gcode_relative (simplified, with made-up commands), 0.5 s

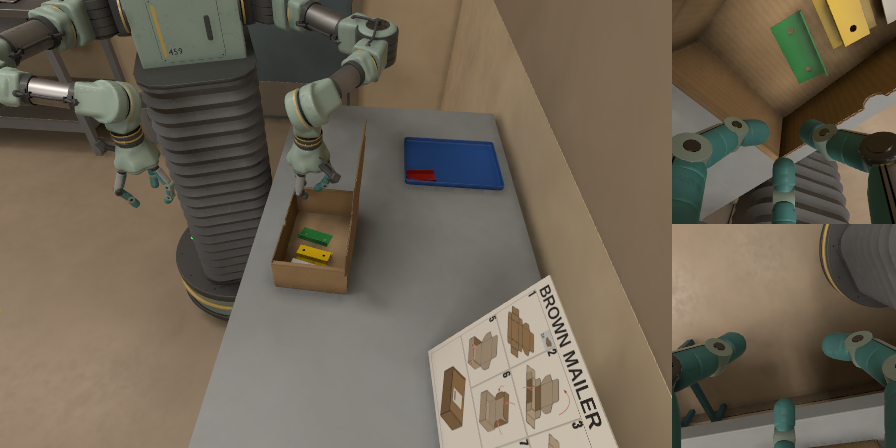R 443 -141 141, 0 0 -100, -44 90 0, 64, tips 0 -40 147, 34 20 146, -34 20 147. L 506 218 140, -16 -1 -99, 81 -57 -13, 27, tips 0 22 147, 19 -11 146, -19 -11 146. Base. Camera 1267 93 802, -68 17 -72, 24 97 0

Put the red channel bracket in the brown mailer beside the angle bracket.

T1 G91 G1 X-0.1 Y0.4 Z0.1
T2 G91 G1 X-85.6 Y34.1 Z24.7 A0.5 B-2.2 C37.0 S27.0
